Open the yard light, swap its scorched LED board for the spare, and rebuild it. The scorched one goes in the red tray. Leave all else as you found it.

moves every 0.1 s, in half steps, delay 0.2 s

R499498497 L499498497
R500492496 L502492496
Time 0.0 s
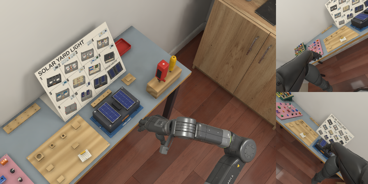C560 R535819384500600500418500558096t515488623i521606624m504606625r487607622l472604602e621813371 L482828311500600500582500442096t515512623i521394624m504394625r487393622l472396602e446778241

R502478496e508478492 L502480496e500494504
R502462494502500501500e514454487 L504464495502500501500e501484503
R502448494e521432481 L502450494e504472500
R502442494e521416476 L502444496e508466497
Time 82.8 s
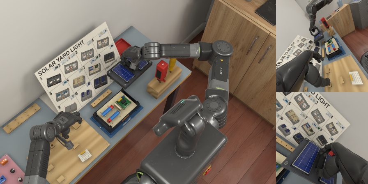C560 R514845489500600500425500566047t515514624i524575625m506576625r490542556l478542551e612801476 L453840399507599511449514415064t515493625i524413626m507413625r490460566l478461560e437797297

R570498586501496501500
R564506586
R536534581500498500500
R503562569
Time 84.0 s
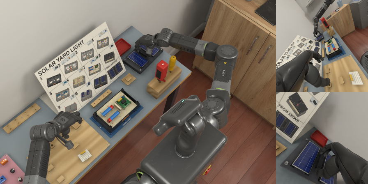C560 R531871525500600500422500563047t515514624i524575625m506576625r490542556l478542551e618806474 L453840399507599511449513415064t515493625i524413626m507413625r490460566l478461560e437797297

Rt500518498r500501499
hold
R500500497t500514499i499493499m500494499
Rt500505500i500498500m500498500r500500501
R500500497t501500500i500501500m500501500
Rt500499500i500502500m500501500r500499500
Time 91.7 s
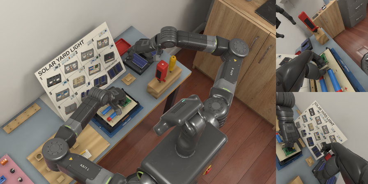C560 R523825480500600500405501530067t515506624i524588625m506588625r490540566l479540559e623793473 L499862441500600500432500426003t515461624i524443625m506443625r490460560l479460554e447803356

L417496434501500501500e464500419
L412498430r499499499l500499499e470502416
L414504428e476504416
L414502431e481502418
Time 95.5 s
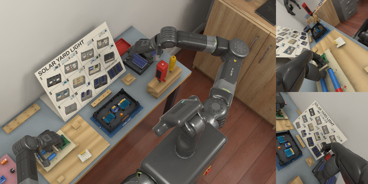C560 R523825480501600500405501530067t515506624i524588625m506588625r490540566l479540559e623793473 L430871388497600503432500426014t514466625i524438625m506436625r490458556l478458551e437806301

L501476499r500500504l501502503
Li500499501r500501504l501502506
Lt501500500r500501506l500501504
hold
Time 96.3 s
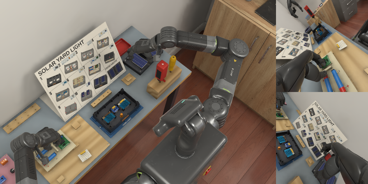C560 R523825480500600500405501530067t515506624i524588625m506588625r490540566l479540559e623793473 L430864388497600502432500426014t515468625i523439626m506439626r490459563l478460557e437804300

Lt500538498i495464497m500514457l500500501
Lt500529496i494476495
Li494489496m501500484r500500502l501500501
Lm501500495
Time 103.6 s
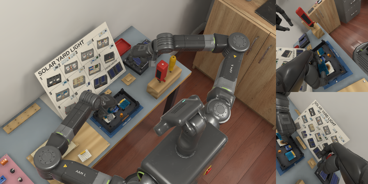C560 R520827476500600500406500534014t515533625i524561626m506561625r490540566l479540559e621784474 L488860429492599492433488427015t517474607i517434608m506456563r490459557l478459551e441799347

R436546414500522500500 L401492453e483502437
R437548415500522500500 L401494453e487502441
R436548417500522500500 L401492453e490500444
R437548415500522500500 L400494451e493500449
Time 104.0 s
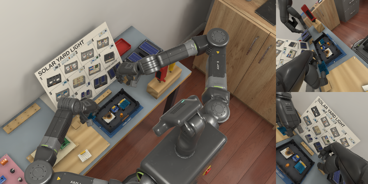C560 R505839457500600500413500550014t515533625i524561626m506561625r490540566l479540559e601784478 L466857419492599492433489427015t517474607i517434608m506455563r490458556l478459551e437798334

R439548419500522500500 L401494453e495500456
R448550430501520501500 L403492454e496498466
R459554444501516501500 L403492454
R475554462 L406492457
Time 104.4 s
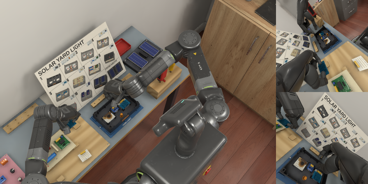C560 R491850440501600500422500563014t515533625i524561626m506561625r490540566l479540559e573788477 L445856410492599492432489427015t517474607i517434608m506455563r490458556l478459551e435798322

R488554480500504500500e467530485 L416494461
R497550494e486526492 L437494470
R501542499e496524496 L459494480
R503524500e499514499 L481496491
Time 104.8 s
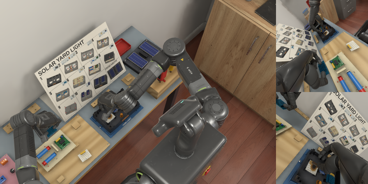C560 R486861433501600500426500568014t515533625i524561626m506561625r490540566l479540559e559796472 L425855401493599492432489427015t517474607i517434608m506455563r490458556l478459551e435799317

hold
L503498500
hold
hold
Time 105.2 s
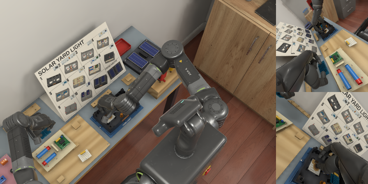C560 R486866433500600500426500567014t515533625i524561626m506561625r490540566l479540559e558799472 L421855399492599492432489427015t517474607i517434608m506455563r490458556l478459551e435799317

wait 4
R506498503 L504496501
hold
L504496501
hold
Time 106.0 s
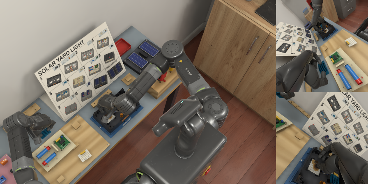C560 R486866433500600500426500567014t515533625i524561626m506561625r490540566l479540559e559799472 L421855399492599492433488427015t517474607i517434608m506455563r490458556l478459551e435798317

hold
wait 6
R503510500
R504522501499502501500
R504526501
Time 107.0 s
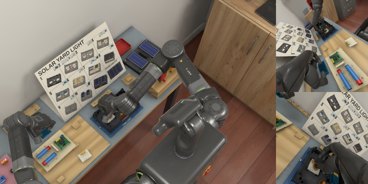C560 R486866433500600500426500567014t515533625i524561626m506561625r490540566l479540559e559799472 L421854399492599492433488427015t517474607i517434608m506455563r490458556l478459551e435798317

R504522501
hold
hold
Rt501500500 L503498500
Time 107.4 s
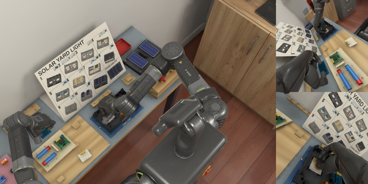C560 R486871434500600500427500568014t515533625i524561626m506561625r490540566l479540559e559802472 L421855399492599492433488427015t517474607i517434608m506455563r490458556l478459551e435798317

hold
Rt501503500i500496500m500498500
R503502500t501505500i500494500m500495500
Ri500494500 Lt499495498i502508497r499499500
Rt500506500i500494500m500495500
Rt500501499i500494499m500495500
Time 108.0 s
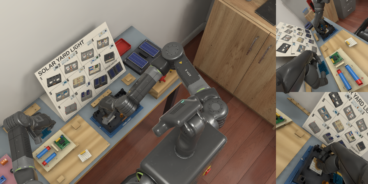C560 R486871434500600499427500568010t515534625i524558626m506559625r490540566l479540559e559802472 L422855399492599492433488427015t517474607i517434608m506455563r490458556l478459551e435798317

Ri499499499m500495500
Rt501507498i499496498m500499499
Rt501512497i499496498m500499498r500500498l500500498
Rr500500497
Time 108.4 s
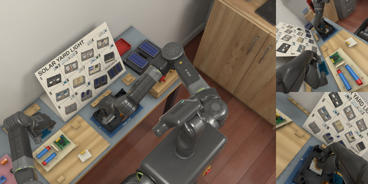C560 R486871434500600499427500568006t514534625i525554626m506555626r490540566l479540559e559802472 L422855399492599492433488427015t516474607i518434608m506455563r490457556l478459551e435798317

Ri499495499l500500497
Rm500497499r500500497
R501494501r500500497l501500498
R501482501l501501498
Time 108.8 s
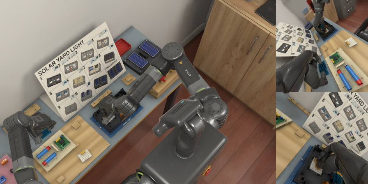C560 R486871434500600499427500568005t515536625i525555626m506555625r490540563l479540557e559802472 L422854399492599492433488427015t516474607i518434608m506455563r490457556l478459551e435798317

R503462500r500500497l500501498
R504444504e506464506
R516434527500498500500m499496498r500501498l500500498e530454515
R529434553500496500500e560452524
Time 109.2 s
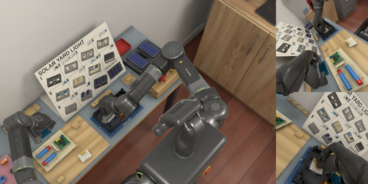C560 R486867434500600500427500568004t514536625i525554626m507556625r490540560l479540555e559800472 L421855399492599492432488427015t516474607i518434608m506455563r490457556l478459551e435798317

R541450578500494500500
R546464597500492500500t502510497r500501499l500501499
R546472602500492500500
R543470602500492500500e605480512
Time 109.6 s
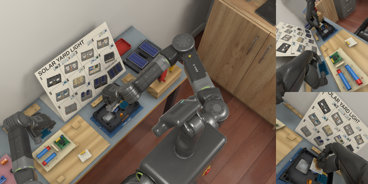C560 R491855444500600500425500566004t514536625i525554626m506555625r490541559l479540553e571791477 L421855399492599492433489427015t516474607i518434608m506455563r490457556l478459551e435798317

R542468604500492500500e596482504
R540468602500492500500e588484498
R540468602500492500500e575488494 Lt501495498i500507497
R540468602500492500500e563492492
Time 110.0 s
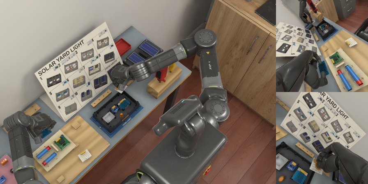C560 R500849465500600500421500562004t514536625i525554626m506555625r490542558l478541552e593788479 L422854399492599492433488427015t516474607i518434608m506455563r490457556l478459551e435798317

R540468602501494501500e555496492
R539468604501494501500e548496490
R538472602500492500500e531500494
R532468605501492501500e518496495
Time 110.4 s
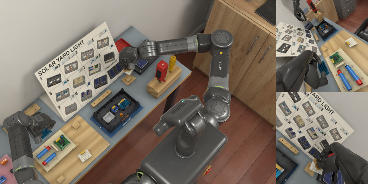C560 R509842487500600500418500557004t514536625i525554626m506555625r490542558l478541552e608785477 L422854400492599492433488427015t517474607i517434608m506455563r490457556l478459551e435798317

R519492604501492499500e496500502
R498506606503492500500
R474528597501492501500
R457546586501494501500
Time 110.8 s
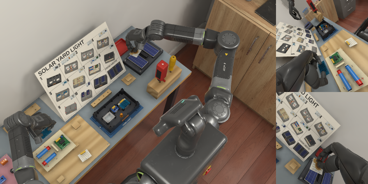C560 R515838507500600500415500553004t514536625i525554626m506555625r490542558l478541552e612785477 L422855399492599491433488427015t517474607i517434608m506455563r490457556l478459551e435799317

R444560573501494499500
R439564564
R446568551503496500500
R460570536
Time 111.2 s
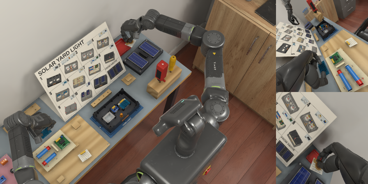C560 R508847529500600499413501548004t514536625i525554626m506555625r490542558l478541552e596790479 L422854400492599491433488427015t517474607i517434608m506455563r490457556l478459551e435799317

R478566520
R492552506501500501500
R499530499
hold
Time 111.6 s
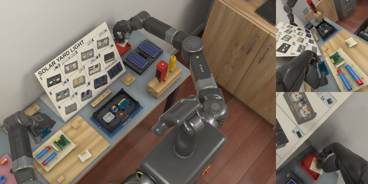C560 R499860538500600500412500547004t514536625i525554626m506555625r490542558l478541552e579800478 L422855399492599491433488427015t517474607i517434608m506455563r490457556l478459551e435799317

hold
hold
Rt502509498i498494498
hold
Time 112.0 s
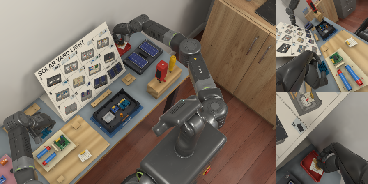C560 R498866538500600500412500547004t514536625i525554626m506555625r490542558l478541552e577802477 L422854399492599492433488427015t517474607i517434608m506455563r490457556l478459551e435799317

hold
hold
hold
R501496496
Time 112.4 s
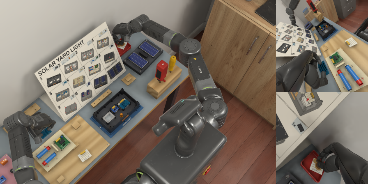C560 R498866538500600500412500547004t514536625i524554626m506555625r490542558l478541552e577802477 L422854399492599491433488427015t517474607i517434608m506455563r490457556l478459551e435799317

hold
hold
hold
R501514496
R503532494e491512495
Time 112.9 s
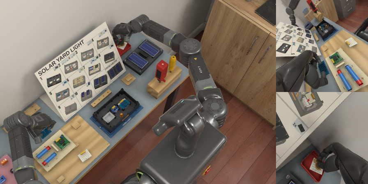C560 R498866538500600500412500547004t514536625i524554626m506555625r490542558l478541552e578802477 L422854399492599491433488427015t517474607i517434608m506455563r490457556l478459551e435799317

R503540494
R503534497
R501530496
R501518499
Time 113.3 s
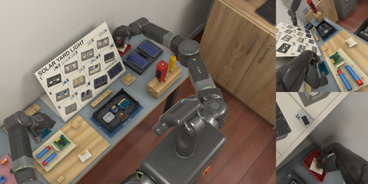C560 R499870538500600500412500547004t514536625i524554626m506555625r490542558l478541552e576804477 L422854399492599492433488427015t517474607i517434608m506455563r490457556l478459551e435798317

Rt500505498
R503510497
hold
hold
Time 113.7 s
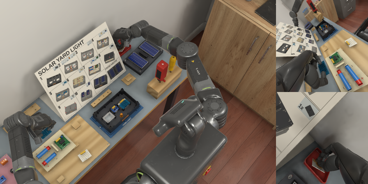C560 R498874538499600500412499547000t515541624i523551625m506553624r490542558l478541552e575807476 L422854399492599492433488427015t517474607i517434608m506455563r490457556l478459551e435798317

Rt500503500
Rt500501500i500499500m500499500
Rt500499500i500501500m500501500
Rt500498500i500501500m500502500
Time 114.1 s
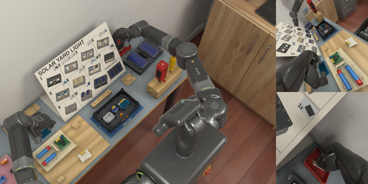C560 R498875538499600500412499547000t515542623i523551625m506553624r490542558l478541552e575807476 L422855399492599492432488427015t517474607i517434608m506455563r490457556l478459551e435798317

Rt500497500i500502500m500503500
Rt500496500i500503500m500503500
Rt500492501i500506500m500504501r500500501l500499501
Rt500489502i500509500m500504501r500499504l500498504
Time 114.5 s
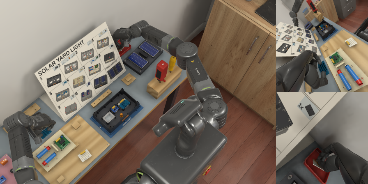C560 R498875538499600500412499547000t515542623i524553626m506555624r490542558l478541552e575807476 L422855399492599492433488427015t517474607i517434608m506455563r490457556l478459551e435798317

Rt500487503l500499503
Rt500486503i500503500m501503501r500500504l500500503
R503502497t500488503m501504501r499501503l500500503
R504484496t500487503r500500502l500500502 Lt499494497
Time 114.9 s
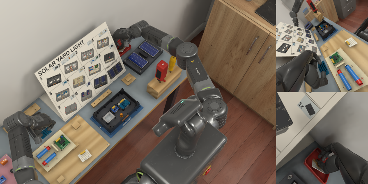C560 R498875538499600500412499547005t515539622i524560625m506558624r490541560l478540555e575807476 L422854399492599492433488427015t517474607i517434608m506455563r490457556l478459551e435798317

R504460496m500504501r500500502l500500502
R504430498t500495501m500501500
R506412494t500505499r500500502l501500501
R525412474t500508499m500499500r500499501e555444514
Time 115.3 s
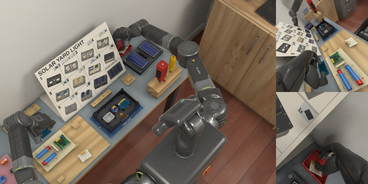C560 R498872537500600500412500547022t515525626i524561625m507562625r490541564l478540558e577805477 L422855399492599491433488427015t517474607i517434608m506455563r490457556l478459551e435798317

R547422454499502499500
R565436441r500499501l500499501
R569448431500504500500
R565456421500504500500t500501500
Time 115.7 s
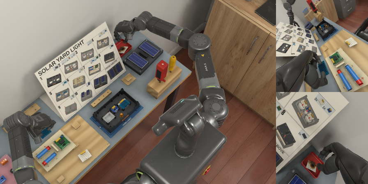C560 R503855533500600500412500547016t515531625i524561625m507561626r490541565l479540559e589794479 L422854399492599492433488427015t516474607i517434608m506455563r490457556l478459551e435798317

R550458410497506500500
R523468400497506500500e552480489
R496480394499508499500
R472492393499508499500
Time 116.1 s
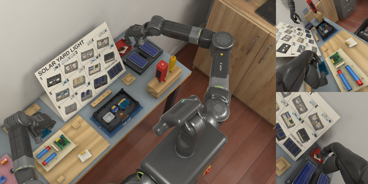C560 R516845517500600501414499550014t515532625i524561625m506561626r490540566l478539560e610788477 L422854399492599491433488427015t516474607i517434608m506455563r490457556l478459551e435798317

R457500398499508499500
R447504399499508499500
R446504401500508500500e435490510
R446506401500508500500
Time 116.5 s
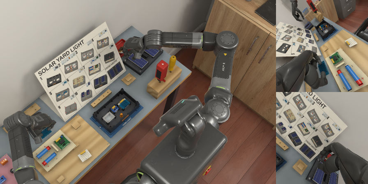C560 R513843498500600500416500555014t515533625i524561625m506561626r490540566l478539560e611786477 L422854399492599491433488427015t516474607i517434608m506455563r490457556l478459551e435799317

R444504402500508500500
R447506402499508499500
R446504404500508500500e404496496
R447506402500508500500e401494491
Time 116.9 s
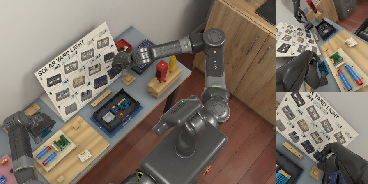C560 R500844475500600500420500560014t515533625i524561625m506561626r490540566l478539560e596785479 L422854399492599491433488427015t516474607i517434608m506455563r490457556l478459551e435798317

R447504402500508500500e396498484
R447504402500508500500e393500475
R447506405500508500500e395504468
R447504405500508500500e394506460
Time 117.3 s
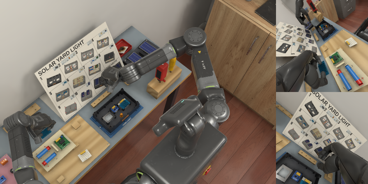C560 R488846455500600500424500565014t515533625i524561625m506561626r490540566l478539560e575784477 L422854399492599492433488427015t516474607i517434608m506455563r490457556l478459551e435798317

R447504405500508500500e400504454
R447504402499508501500e400504443
R450506402500508500500
R453508402500508500500
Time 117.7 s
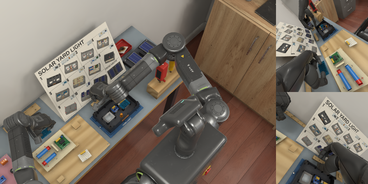C560 R477847438500600500427500569014t515533625i524561625m506561626r490540566l478539560e553785469 L421855399492599492433488427015t516474607i517434608m506455563r490457556l478459551e435798317

R454510401500508500500
R465514400500508503500
R479520397500508503500e435546424
R491528397500508500500e445576422
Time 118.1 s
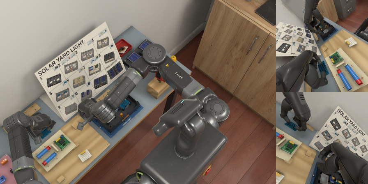C560 R465849414501600500432501574014t515533625i524561625m506561626r490540566l478539560e534788455 L421855399492599492433488427015t516474607i517434608m506455563r490457556l478459551e435798317

R499536402500506500500e456574425
R503548425500504500500e473570438
R503558453501504501500e488566455
R504558479e501564473
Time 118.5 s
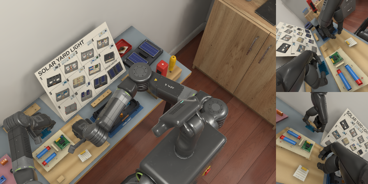C560 R461855393501600500437500577014t515533625i524561625m506561626r490540566l478539560e522800439 L421855399492599492433488427015t516474607i517434608m506455563r490457556l478459551e435798317

R503546494499500501500e510554487
R503526500
R503508500
hold
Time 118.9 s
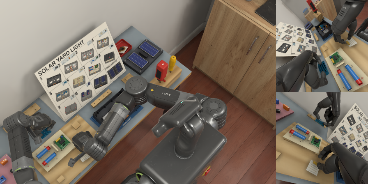C560 R461867386500600500438500578014t515533625i524561625m506561626r490540566l478539560e521813432 L421854399492599492433488427015t516474607i517434608m506455563r490457556l478459551e435798317

hold
hold
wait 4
R503498503
hold
